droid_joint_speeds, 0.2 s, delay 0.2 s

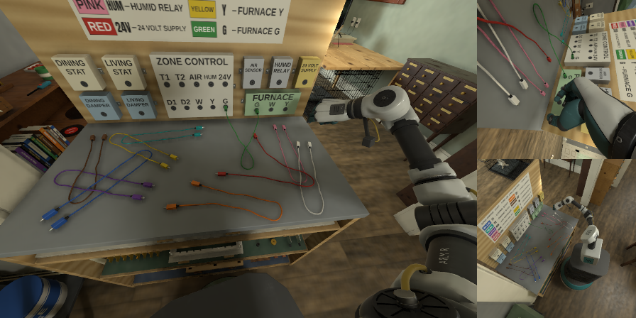R joints 32 69 77 -84 64 84, 561 -488 964, 62 -28 -73, 41 91 0, 17, tips 15 24 124, 15 70 125, 7 43 74, -10 40 66, -22 39 59. Torso joints 223. Base. Head -17 39. Camera 146 -31 1317, 64 -23 -74, -29 -96 4

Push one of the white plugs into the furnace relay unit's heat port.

[-0.62, 0.20, 0.13, 0.48, -0.50, -0.27, 0.82, 0.000, 0.000, 0.000, 0.000, 0.000, 0.000, 0.000, 0.000, 0.000, 0.000, 0.000, 0.000, 0.000, 0.000, 0.000, 0.000, 0.000, 0.000, 0.00, 0.00, 0.00]
